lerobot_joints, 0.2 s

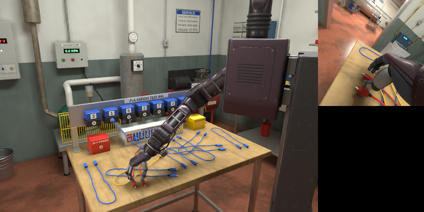R joints 52 19 -102 83 -161 30 -120, 434 82 858, -3 14 -99, 72 69 8, 28, tips 13 19 104, 18 60 105, 3 60 105, -10 60 102, -23 62 92. Torso joints 833. Base. Camera -54 749 1414, 48 -83 -28, -87 -50 0
{"j1.pos": 52.0, "j2.pos": 18.7, "j3.pos": -102.5, "j4.pos": 83.2, "j5.pos": -160.9, "j6.pos": 29.9, "j7.pos": -120.1, "grip.pos": 35, "thumb_x.pos": 12.7, "thumb_y.pos": 19.1, "thumb_z.pos": 104.3, "index_x.pos": 17.8, "index_y.pos": 59.7, "index_z.pos": 105.2, "middle_x.pos": 3.2, "middle_y.pos": 60.1, "middle_z.pos": 105.0, "ring_x.pos": -10.2, "ring_y.pos": 60.0, "ring_z.pos": 102.2, "little_x.pos": -23.1, "little_y.pos": 61.9, "little_z.pos": 91.6, "t1.pos": 832.7, "forward.pos": 0.0, "left.pos": 0.0, "turn_left.pos": 0.0}

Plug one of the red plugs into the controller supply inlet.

{"j1.pos": 48.8, "j2.pos": 15.3, "j3.pos": -100.4, "j4.pos": 78.8, "j5.pos": -163.8, "j6.pos": 31.3, "j7.pos": -120.8, "grip.pos": 35, "thumb_x.pos": 12.6, "thumb_y.pos": 19.2, "thumb_z.pos": 104.3, "index_x.pos": 17.9, "index_y.pos": 60.2, "index_z.pos": 105.3, "middle_x.pos": 3.4, "middle_y.pos": 60.6, "middle_z.pos": 104.8, "ring_x.pos": -10.2, "ring_y.pos": 59.5, "ring_z.pos": 102.0, "little_x.pos": -23.3, "little_y.pos": 61.9, "little_z.pos": 91.8, "t1.pos": 833.0, "forward.pos": 0.0, "left.pos": 0.0, "turn_left.pos": 0.0}
